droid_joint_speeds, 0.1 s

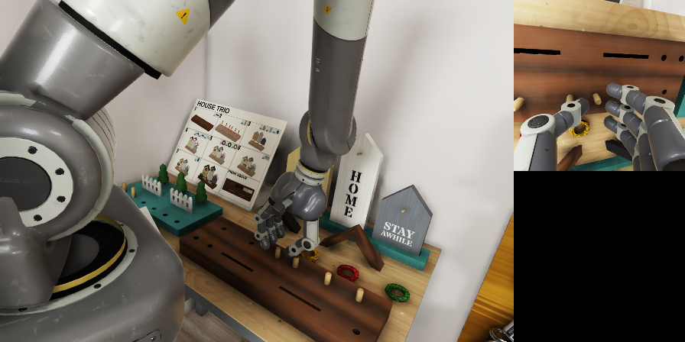R joints 18 35 26 123 -10 31 -105, 483 106 82, -5 23 -97, -23 94 24, 26, tips 0 -29 177, 30 19 178, 0 20 178, -30 19 178. Torso joints 801. Base. Camera 41 -315 492, 60 71 -38, 78 -62 8

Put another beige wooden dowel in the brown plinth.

[-0.05, -0.16, 0.08, 0.04, 0.04, 0.11, 0.06, 0.84, 0.000, 0.054, -0.005, 0.000, 0.000, 0.000, 0.000, 0.000, 0.000, 0.000, 0.000, 0.000, 0.000, 0.000, 0.000, 0.00]
